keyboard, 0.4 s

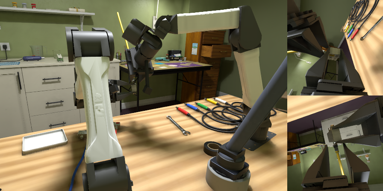R -29 179 737, -37 61 70, -90 -6 -43, 39. L -37 203 714, 84 1 54, 9 98 -16, 27. Camera 363, 1 31 95, 100 -2 0

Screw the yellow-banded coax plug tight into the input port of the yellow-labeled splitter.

R> d16 w8 k3 q22 j3 x1 L> x10
